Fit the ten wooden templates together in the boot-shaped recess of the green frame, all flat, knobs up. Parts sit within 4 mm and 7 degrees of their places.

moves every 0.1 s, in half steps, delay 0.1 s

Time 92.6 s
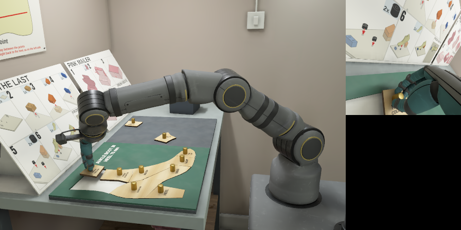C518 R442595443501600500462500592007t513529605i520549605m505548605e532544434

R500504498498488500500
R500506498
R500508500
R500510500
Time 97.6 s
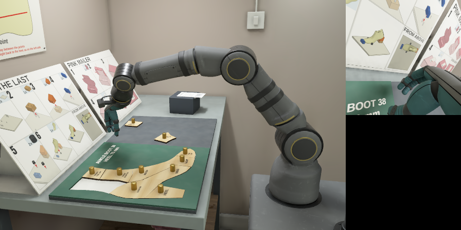C518 R451589494501600499447501585032t513517605i520561606m506561605e542532454

R521500646502492502500
R519500645500492500500
R519500645500492500500
R520502644500492500500
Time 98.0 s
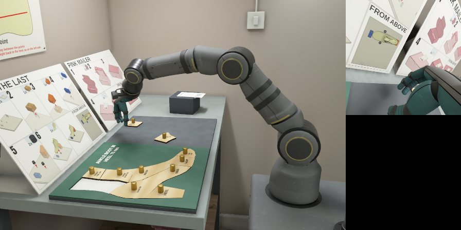C518 R454589515500600500444500583032t513517605i520561606m506561605e542534464

R519508633500492502500
R518514617502492502500
R515522590
R510526561
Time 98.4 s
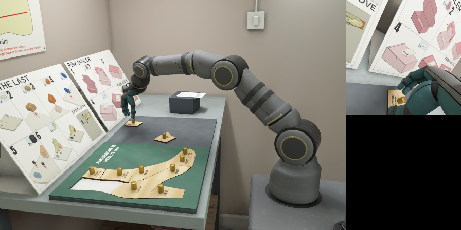C518 R457589538500600499440501580032t513517605i520561606m506561605e540542476

R504520533
hold
hold
hold
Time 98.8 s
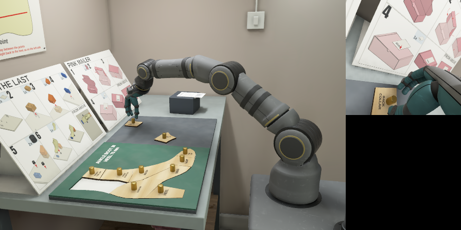C518 R459593548500600500438500579032t513517605i520561606m506561605e539546480

hold
R500512500t500504500i500496500m500497500
R500522500498498500500t500507500i500494500m500495500
R500526500i500494500m500495500
R502524500t500506500i500494500m500495500
